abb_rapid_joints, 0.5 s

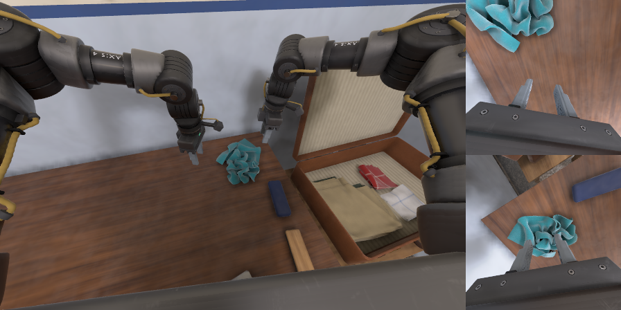R joints 112 22 -114 90 -68 21 73, 579 -178 297, 2 10 -99, -100 9 -1, 44. L joints 112 10 -111 100 -69 19 74, 505 82 287, -1 0 -100, -96 27 1, 44. Torso joints 678. Base. Head -6 49. Camera 128 -8 711, 66 -7 -75, -10 -100 0
T_ROB_R: MoveAbsJ [111.8,22.4,-114.4,89.8,-68.2,21.3,73.2], vmax, fine, tool0;
T_ROB_R: g_MoveTo 43.8;
T_ROB_L: MoveAbsJ [112.5,10.1,-111.3,100.4,-69.3,19.1,74.0], vmax, fine, tool0;
T_ROB_L: g_MoveTo 43.6;
Set_torso [678.0];
Set_base [0.0,0.0,0.0];
Set_head [-5.7,48.8];

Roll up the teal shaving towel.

T_ROB_R: MoveAbsJ [103.2,20.2,-111.6,75.9,-63.0,17.9,83.3], vmax, fine, tool0;
T_ROB_R: g_MoveTo 46.8;
T_ROB_L: MoveAbsJ [108.1,6.8,-115.4,91.7,-66.3,17.3,60.8], vmax, fine, tool0;
